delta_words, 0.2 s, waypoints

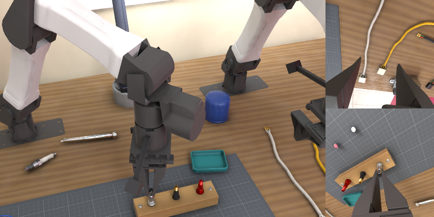R -28 575 466, -1 100 0, -100 -1 4, 9. L 314 537 590, 2 100 0, 96 -2 28, 75. Camera 647, 0 62 78, 100 1 0

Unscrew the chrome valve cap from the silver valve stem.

R right 0 open 19 L right 0
